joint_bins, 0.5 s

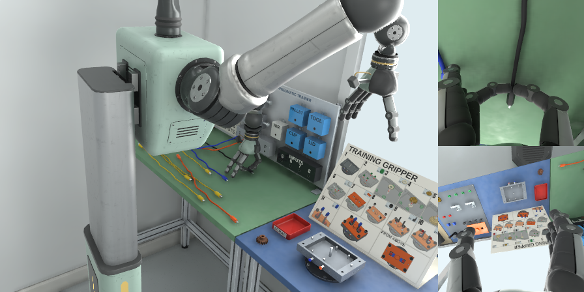R joints 151 44 -136 108 -80 39 50, 479 -312 1336, 0 0 -100, 0 100 0, 126, tips 0 -75 145, 23 74 147, 0 74 147, -23 74 147. L joints 78 35 -120 67 -53 10 -53, 557 308 871, -7 -7 -100, 100 1 -7, 1, tips 0 12 128, 23 -90 139, 0 -7 130, -23 -88 140. Torso joints 911. Base. Camera -353 -964 1707, 47 78 -42, 87 -49 6

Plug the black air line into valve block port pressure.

127 128 128 128 128 128 128 255 128 128 128 128 128 128 128 128 128 128 128 128 137 132 124 138 125 129 133 0 128 132 132 128 129 128 128 121 136 128 132 130 129 128 128 128
